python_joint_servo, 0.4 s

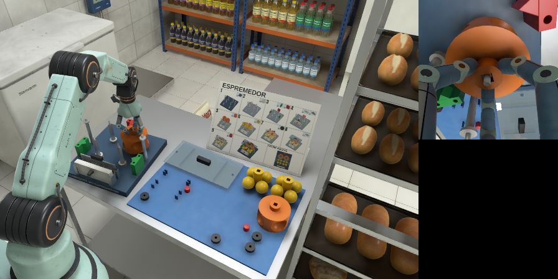R joints -20 43 78 -3 52 59, 543 206 133, -1 0 -100, 80 -61 -1, 29, tips 0 -23 146, 19 10 145, -21 11 145. Torso joints 273. Base. Camera -236 -592 1022, 65 37 -66, 50 -87 1
arm.servo_j([-0.350, 0.745, 1.364, -0.053, 0.906, 1.031])
arm.gripper.move(0.029)
arm.move_thumb(0.000, -0.023, 0.146)
arm.move_index(0.019, 0.010, 0.145)
arm.move_middle(-0.021, 0.011, 0.145)
torso.move(0.273)
base.move(0.000, 0.000, 0.000)

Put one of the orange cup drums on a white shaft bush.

arm.servo_j([-0.349, 0.750, 1.371, -0.053, 0.892, 1.031])
arm.gripper.move(0.032)
arm.move_thumb(0.000, -0.026, 0.146)
arm.move_index(0.021, 0.012, 0.145)
arm.move_middle(-0.023, 0.012, 0.145)
